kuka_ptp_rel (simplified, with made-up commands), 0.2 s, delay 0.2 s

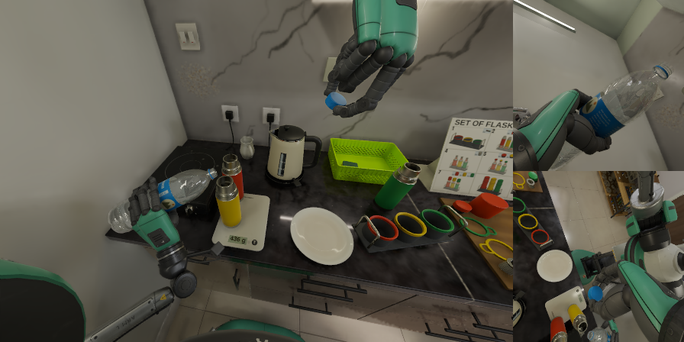R joints 126 27 -89 85 134 -115 -146, 388 -64 458, 27 33 -91, -79 -47 -40, 23, tips 15 27 124, 24 65 126, 6 65 125, -10 43 56, -22 42 51. L joints -25 40 -27 122 -108 -90 125, 350 312 206, 87 49 1, 15 -25 -96, 56, tips 15 -13 124, 20 -91 128, 3 -78 126, -12 -85 121, -28 -86 109. Torso joints 348. Base. Head 10 40. Camera 100 15 552, 73 13 -67, 17 -99 -1

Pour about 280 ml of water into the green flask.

R: GRIP(8.4)
R: SET_thumb({thumb_x 0.4, thumb_y -1.2, thumb_z 0.1})
R: SET_index({index_x 0.6, index_y 2.0, index_z 0.4})
L: GRIP(41.0)
L: SET_ring({ring_x 0.0, ring_y -3.4, ring_z 0.0})
